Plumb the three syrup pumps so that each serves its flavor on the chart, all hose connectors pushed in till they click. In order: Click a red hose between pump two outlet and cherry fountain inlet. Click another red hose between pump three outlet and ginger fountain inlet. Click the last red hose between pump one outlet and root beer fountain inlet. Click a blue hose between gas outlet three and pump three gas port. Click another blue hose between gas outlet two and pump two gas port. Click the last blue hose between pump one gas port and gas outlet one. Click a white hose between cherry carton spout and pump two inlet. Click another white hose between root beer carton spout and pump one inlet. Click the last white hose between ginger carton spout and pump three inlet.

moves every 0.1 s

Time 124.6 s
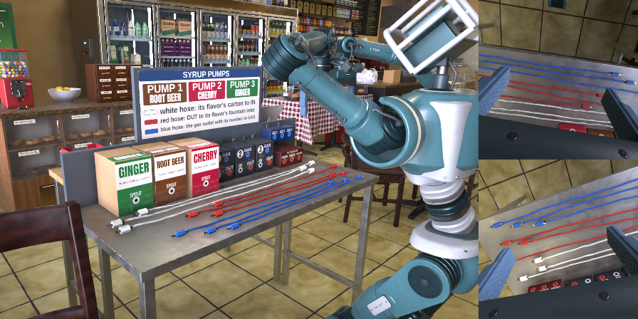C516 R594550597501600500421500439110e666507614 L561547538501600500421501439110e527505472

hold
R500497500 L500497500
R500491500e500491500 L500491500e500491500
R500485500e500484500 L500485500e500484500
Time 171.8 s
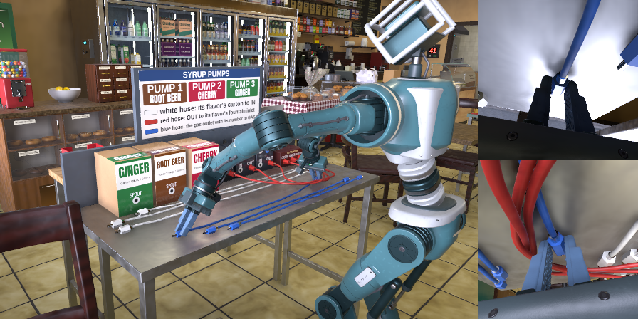C516 R588633638532582548416500555016e625550647 L459633501457582462565500424017e522548472

R496492504 L502488502
R492484509 L504474504
R487475515500499500500 L507460507500501500500
R482470520500498500500 L510452511500502500500
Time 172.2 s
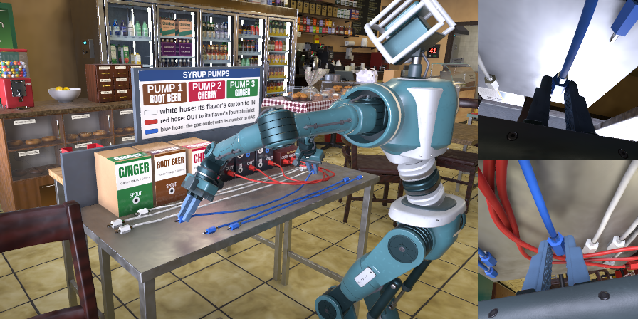C516 R584625642531582548416500554016e626546647 L462620504456582463564500423017e525546468

R478467523500498501500 L512449513499503500500
R478468525500496500500 L513451517499504500500
R479468526500494500500 L515454523500506500500
R484471525501492500500 L518461530500509500500
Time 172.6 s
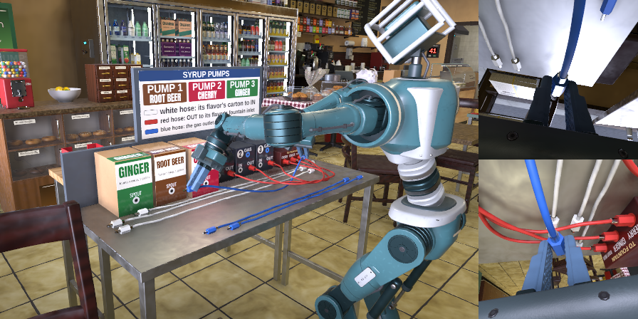C516 R574611653528582550412500548016e626538647 L468600512453582467558500419017e527544465

R490473523501490501500 L522470538499512500500e494493510
R496476520500488501500 L524478544499514500500e491491515
R501480517500487500500 L525484548500515500500e489491519
R504483514500486500500 L526490549500516500500e488492521
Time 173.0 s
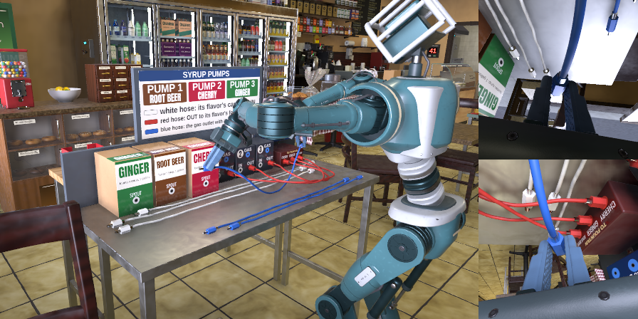C516 R573601662518582555405500531016e631531650 L478591532447582477539500408017e523541470

R506484512500486500500 L526494549500516500500
R507484512500486500500 L526496549500516500500
R508486511500486500500 L527498550500517499500
R508488511500486500500 L527499550500517499500
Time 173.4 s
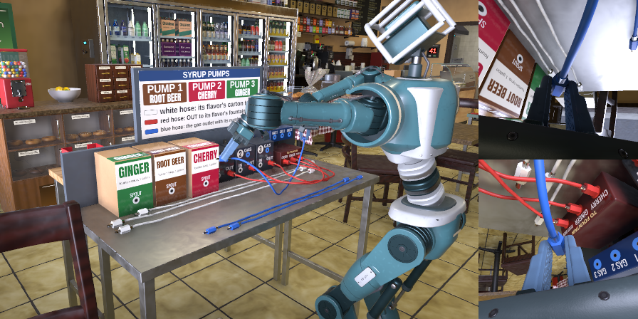C516 R576596666507582557401500513016e641526655 L488589551444582489519500402017e517538483

R507489512499487499500 L527499551500516500500
R505490513499487500500 L527498551500516500500e491491539
R504491513500487500500 L527499550500516499500e494490541
R504492514500487500500 L527499549500515499500
